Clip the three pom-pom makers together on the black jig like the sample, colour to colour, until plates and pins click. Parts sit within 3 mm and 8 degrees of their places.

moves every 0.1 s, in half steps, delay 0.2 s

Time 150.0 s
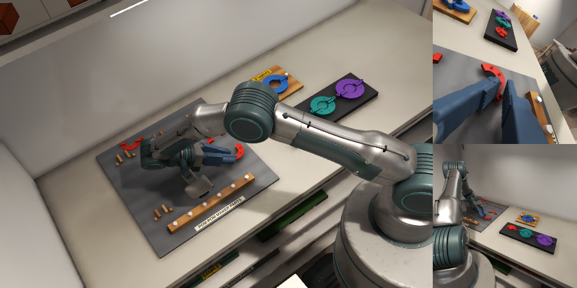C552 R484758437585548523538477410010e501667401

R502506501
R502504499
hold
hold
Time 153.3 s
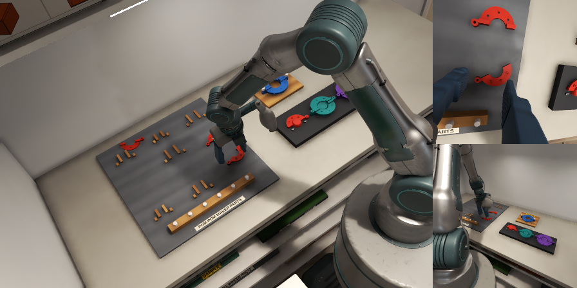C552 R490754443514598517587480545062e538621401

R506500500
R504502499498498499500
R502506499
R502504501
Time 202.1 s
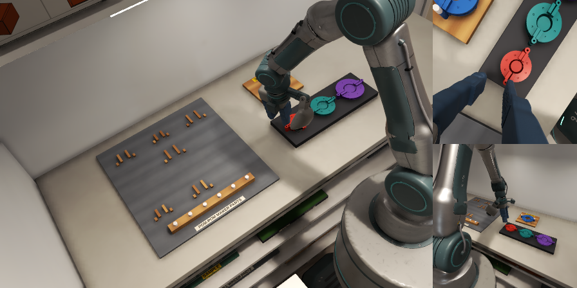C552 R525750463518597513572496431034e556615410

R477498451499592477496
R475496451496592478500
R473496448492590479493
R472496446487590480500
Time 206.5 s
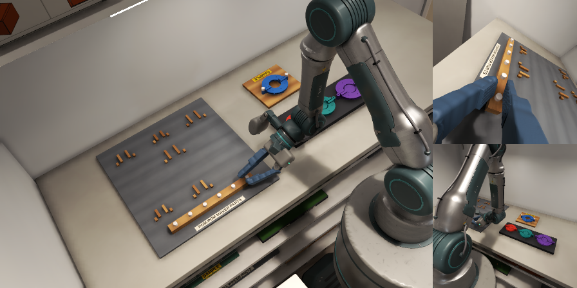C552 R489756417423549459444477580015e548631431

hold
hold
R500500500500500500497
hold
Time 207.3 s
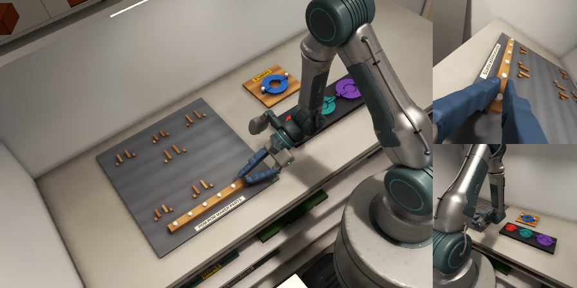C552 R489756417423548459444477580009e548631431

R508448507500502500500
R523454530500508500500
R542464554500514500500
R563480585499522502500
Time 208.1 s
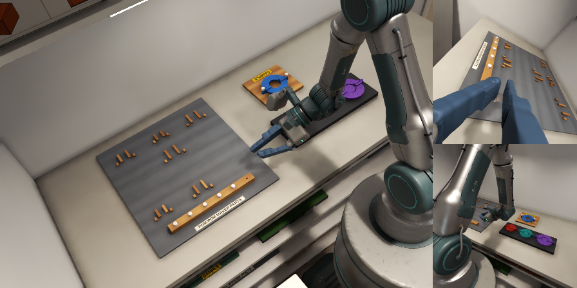C552 R501744434417548471456477587009e566622429

R571500598501526498500
R552506572502520499500
R532512541502512501500
R511514518
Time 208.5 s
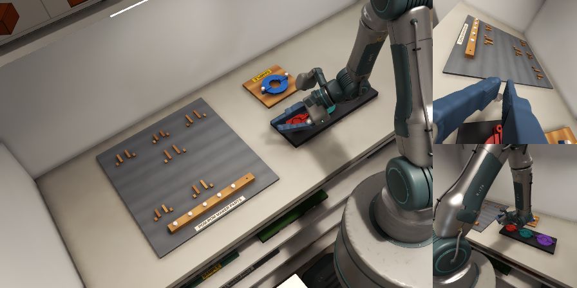C552 R518744457413548488475478594009e580623435

R503512505
R499508498501500498500
hold
hold
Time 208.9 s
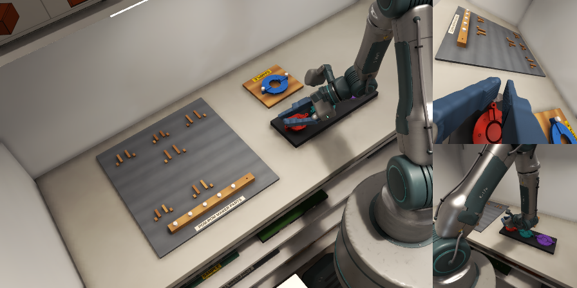C552 R522747463412548493480477595009e583625439

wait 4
R501498498
hold
R500500500
R501502502
R501504504
R499504502
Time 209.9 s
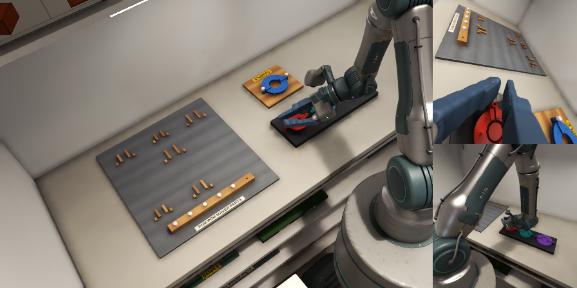C552 R522747463413549493480477595009e582626439

R501504498
R501504498
R501502498
R499502498
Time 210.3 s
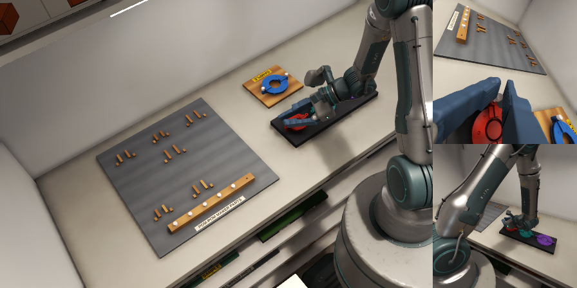C552 R522749464413549493480477595009e582627440

R499504496
R499504496
R501502498
hold
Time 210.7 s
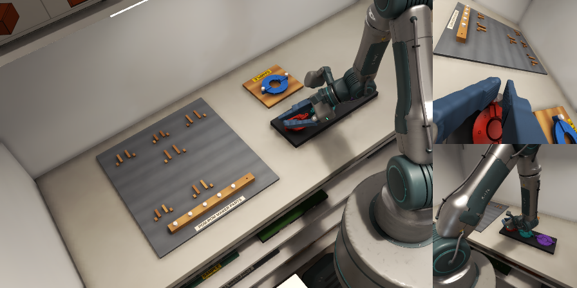C552 R522750464413549493480477595009e582628441

hold
R499498498
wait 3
R497498495
hold
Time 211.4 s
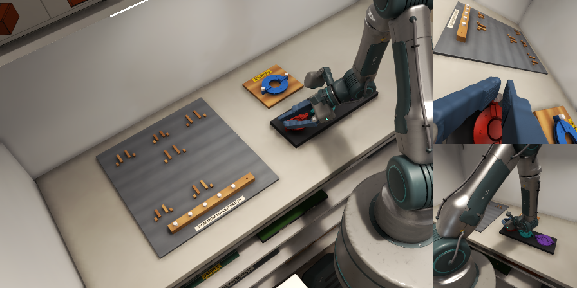C552 R522750464413549493480477595009e582628442

hold
R499498498
hold
R499500498
hold
R499504496
R499506496
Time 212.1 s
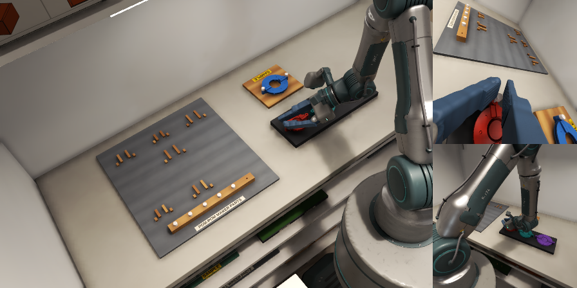C552 R522750464413549493480477595009e582628442

R499506496
R499506498
R499506498
R499506498
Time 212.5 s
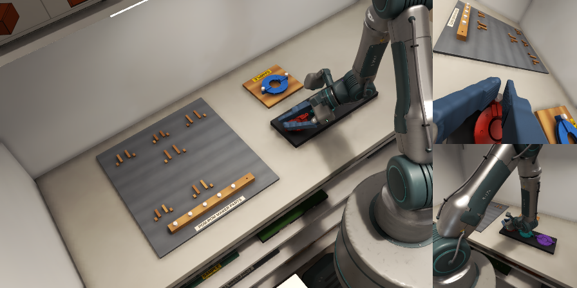C552 R522752464413549493480477595009e582629443

hold
R499504498
hold
hold
R499506498
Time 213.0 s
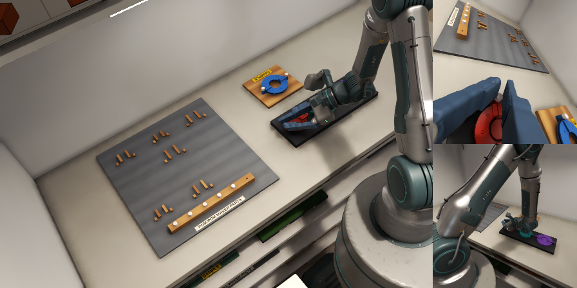C552 R522752464413548493480477595009e582630444

R497510497
R497512497
R497510497
R497510497
R497512497
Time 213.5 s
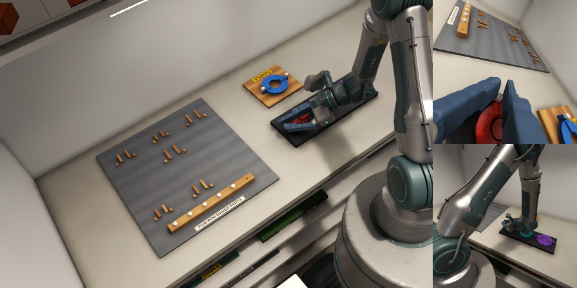C552 R522753464413548493480477595009e582630444

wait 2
R497508497
R497504497
R497502497
R499498498
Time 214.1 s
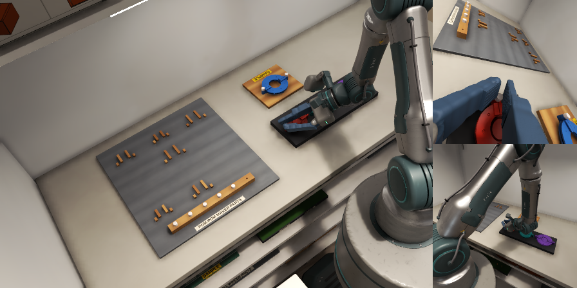C552 R522753464413548493480477595009e582631445

hold
hold
R499498498502500501506
hold
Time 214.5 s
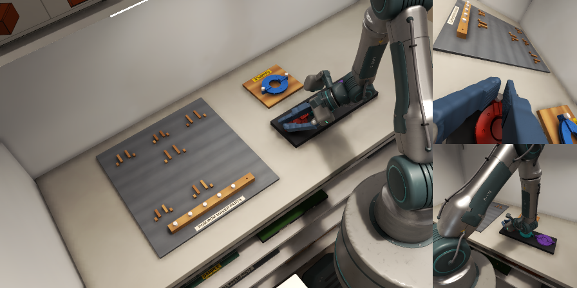C552 R522753464413549493480477595009e582630444

R499498498500500500500
hold
hold
R501488498
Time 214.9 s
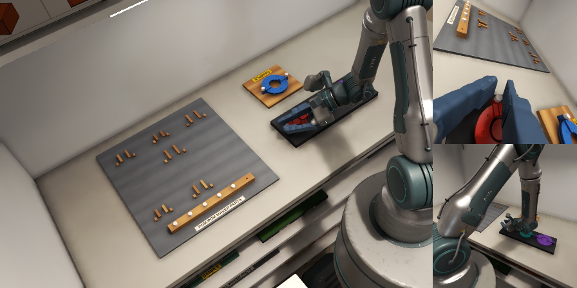C552 R522753464413549493480477595015e582630444

R499480498
R494474492
R485472481500496500500
R466480459500490500500
R448490435500486500500
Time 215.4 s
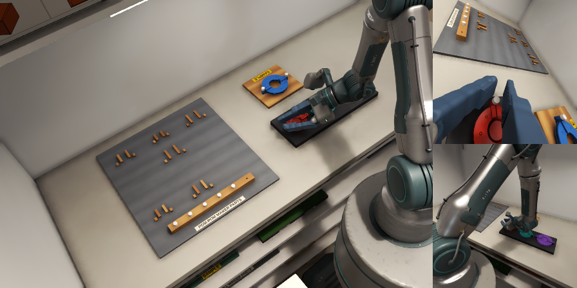C552 R521750463413549493480477595015e582628442

R432498413500482500500
R422498398500480500500
R417498392500478500500
R417498392502478501500
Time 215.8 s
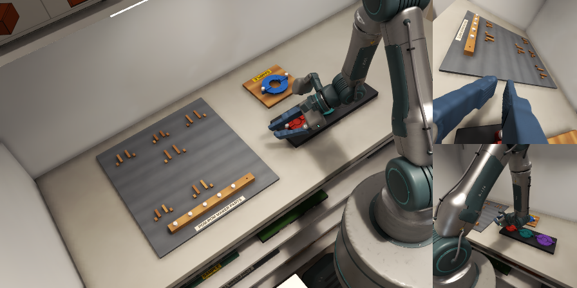C552 R512748451414549485471477593015e574625437

R417498392499476502500
R419498393499476502500
R425498401499480502500
R434500414500482500500
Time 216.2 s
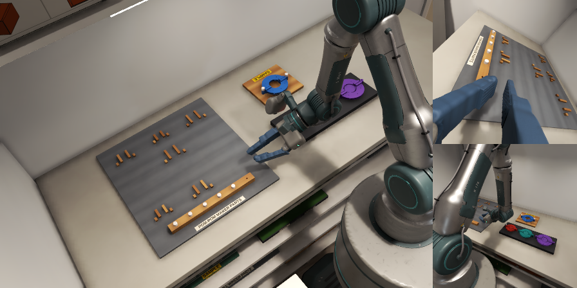C552 R494748429418549472456477587015e559624429

R453506438500486500500
R473514465499492502500
R490516485
R499514496
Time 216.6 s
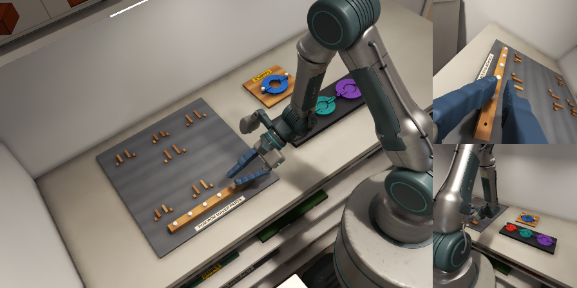C552 R480749411422549461445477581015e546625420

R502506501
hold
hold
hold
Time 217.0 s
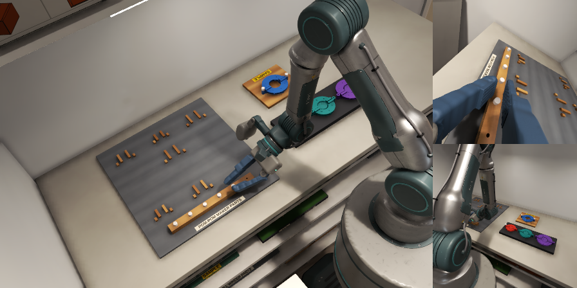C552 R479752409422548460445477580015e543628422

hold
hold
R504498501
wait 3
R498502501
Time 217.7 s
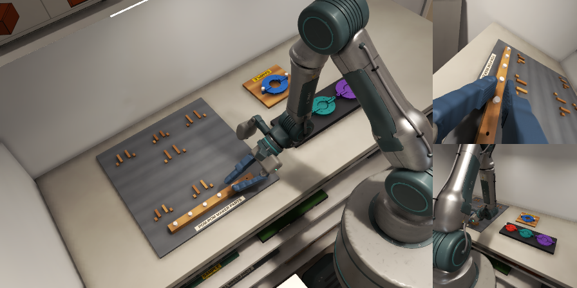C552 R479752410422548460445477580015e543628422

R495508503
R495510503
R498510501
R501508498
R503508497
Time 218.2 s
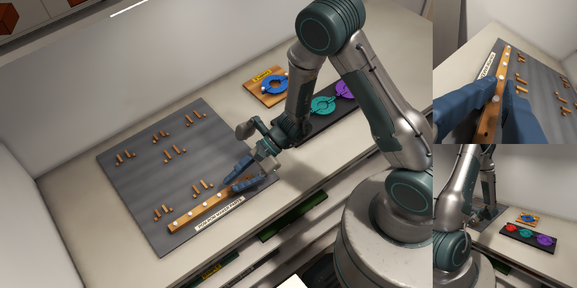C552 R478754410422548460445477580015e542630423

R503506497
R503504497
R503502497
hold
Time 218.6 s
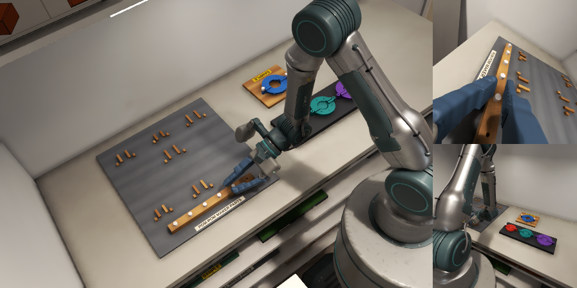C552 R478756410422548460445477580015e540631424

hold
R502500501501500498493
hold
hold
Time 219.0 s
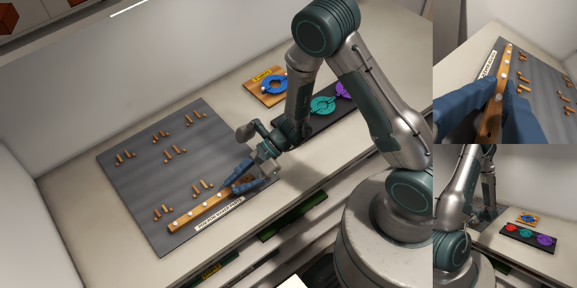C552 R478756410422548460445477580015e540632424

R502500501500500500497
hold
hold
R502488499
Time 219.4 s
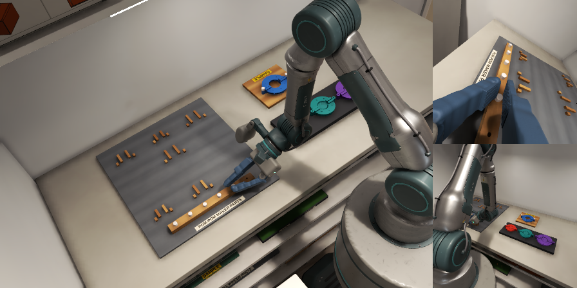C552 R478756410422548460445477580010e540631424

R502474499
R502458499
R508450502
R520450518502502501500
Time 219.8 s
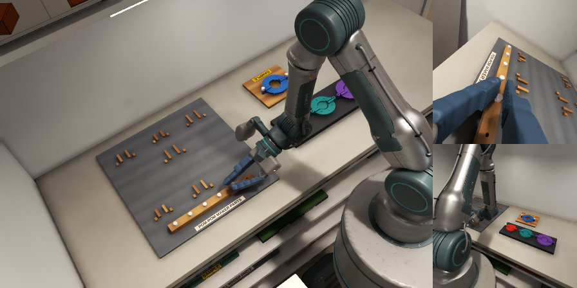C552 R478753410422549460445477580010e542630423

R535454535502506501500
R558468559499510502500
R576482576498514501500
R584492589500516500500
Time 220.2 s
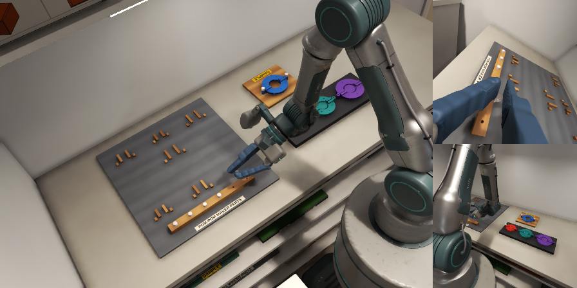C552 R483743415421549463447476581010e551622419

R588496592500518500500
R591498593500518500500
R591500595500516500500
R591500595500516500500
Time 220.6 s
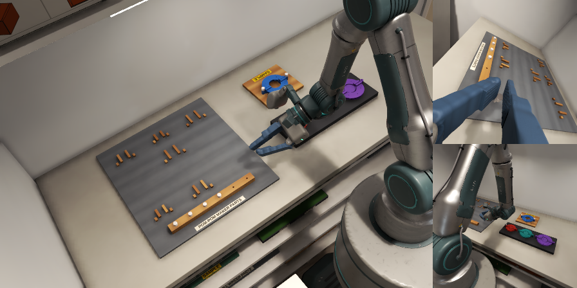C552 R501742434417548472457477587010e565620426

R589500593500518500500
R589500593501518498500
R589500593501518498500
R583500587500516500500
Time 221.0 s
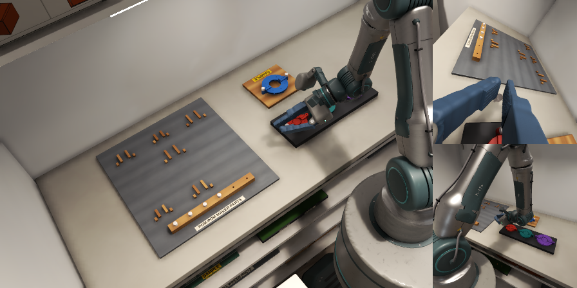C552 R520742454414548482468477592010e579622433

R572504575500514500500
R549512554501510498500
R528520531502506499500
R511520514
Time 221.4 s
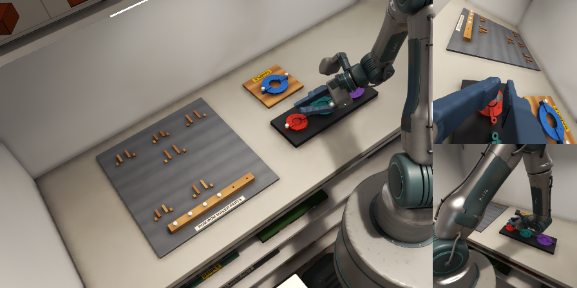C552 R536743471413548491478478595010e591624438

R503516503500502500500
R501508498
hold
hold
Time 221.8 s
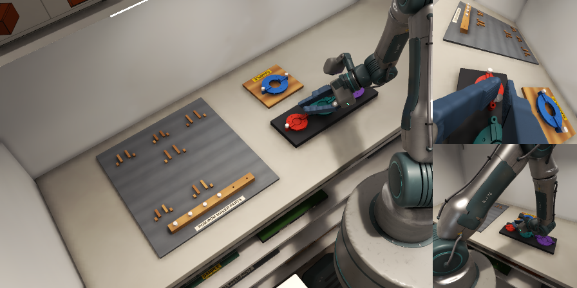C552 R539747474413548493480478595010e594628442

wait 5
R499498498
R497498495
hold
hold
hold
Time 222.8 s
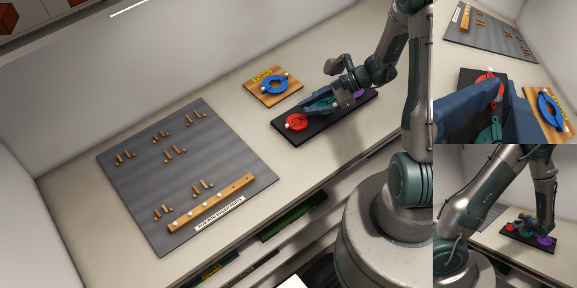C552 R539747474413549493480478595010e594628443

R502500501
R503502503
R503504503
R502502501
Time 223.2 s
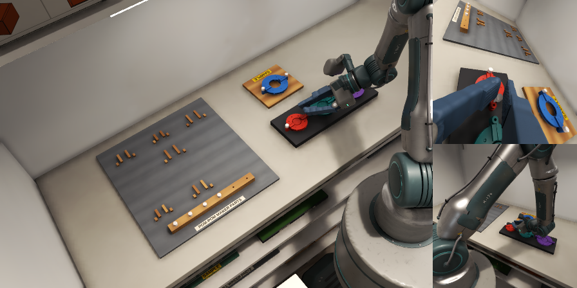C552 R539748474413549493480478595010e594628443

R501502498
R501502498
R501504498
R499504498
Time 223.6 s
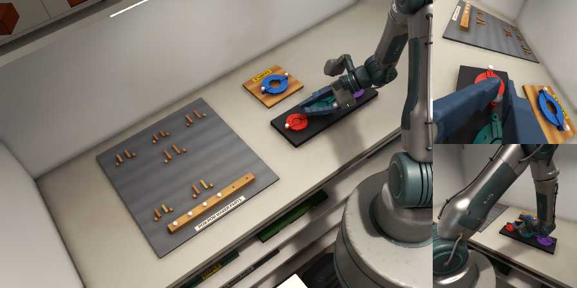C552 R539749475413549493480478595010e594629444

R499504498
R499502498
hold
R501500496
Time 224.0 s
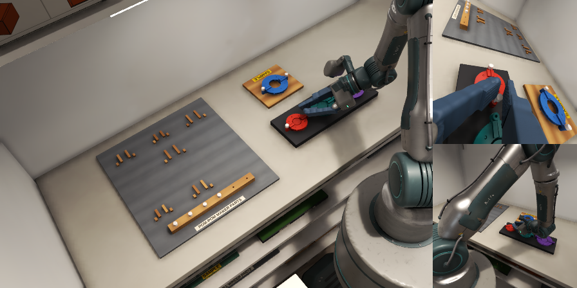C552 R539750475413549493480478595010e594630445

hold
hold
R499498498
hold
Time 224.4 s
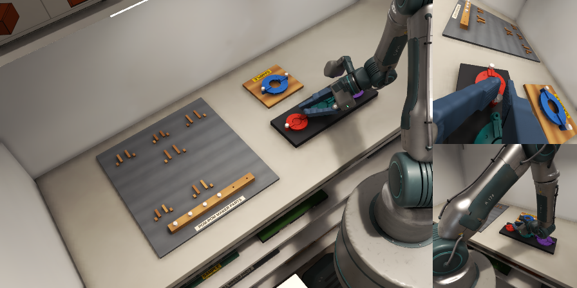C552 R539750475413548493480477595009e594630445

R499500498
R499504498
R499506498
R499506498
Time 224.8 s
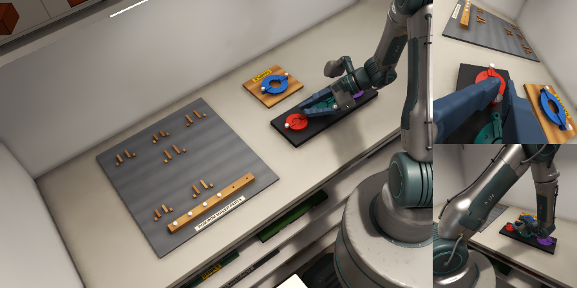C552 R539751475413549493480477595009e594631445

R499506498
R499506498
R499506498
R499506498
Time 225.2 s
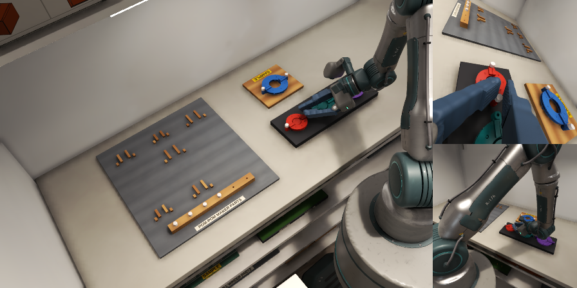C552 R539752475413549493480478595009e594632446

hold
hold
hold
hold
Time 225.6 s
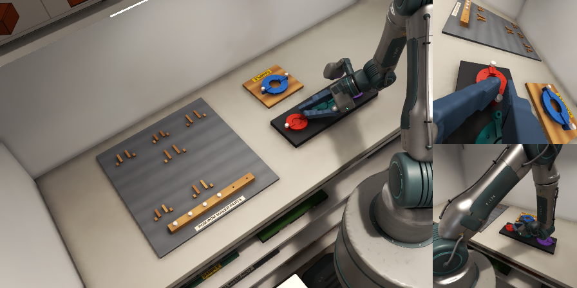C552 R539753475413549493480478595009e594632447

R499504498
R499508498
R499510498
R497508497
R497510497
R497512497
